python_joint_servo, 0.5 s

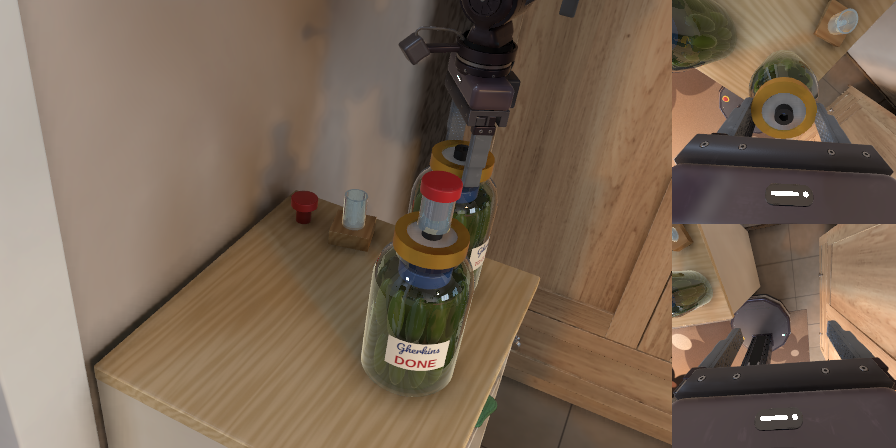R joints -12 138 45 123 -78 50 154, 392 -221 335, 1 -2 -100, 0 -100 2, 110. L joints 141 21 -128 120 -52 31 -138, 422 78 192, 0 0 -100, 61 -80 0, 77. Torso joints 651. Base. Camera 194 825 609, 39 -72 -57, -85 -52 8
right.servo_j([-0.209, 2.411, 0.791, 2.142, -1.366, 0.866, 2.681])
right.gripper.move(0.110)
left.servo_j([2.459, 0.360, -2.236, 2.091, -0.913, 0.547, -2.417])
left.gripper.move(0.077)
torso.move(0.651)
base.move(0.000, 0.000, 0.000)

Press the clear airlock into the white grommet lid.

right.servo_j([-0.210, 2.411, 0.791, 2.142, -1.365, 0.865, 2.682])
left.servo_j([2.459, 0.360, -2.236, 2.093, -0.914, 0.547, -2.417])
left.gripper.move(0.092)
